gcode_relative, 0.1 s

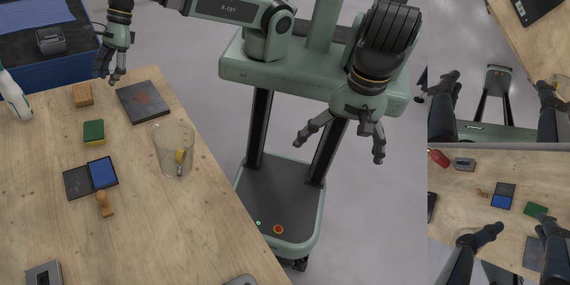R 461 -485 1168, 47 -5 -88, -45 -87 -19, 55, tips 0 0 142, 12 72 147, -12 72 147. L 554 86 1224, 1 0 -100, 14 -99 0, 126, tips 0 75 145, 12 -74 147, -12 -74 147. Camera 1032 -3 1684, -65 -22 -73, -34 94 1

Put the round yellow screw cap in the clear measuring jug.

M2
